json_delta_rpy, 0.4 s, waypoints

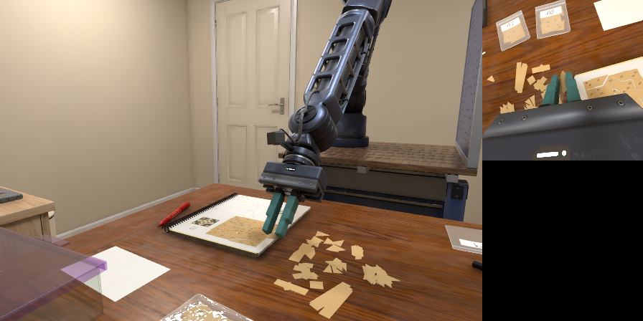R 30 905 57, 4 69 -72, 100 -6 0, 14. Camera -181 1359 268, 51 -84 -18, -85 -52 -1

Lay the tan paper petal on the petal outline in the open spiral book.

{"arm": {"position": {"x": 100.1, "y": -109.0, "z": 22.6}, "rotation": {"roll": -3.0, "pitch": 0.6, "yaw": -23.4}}}
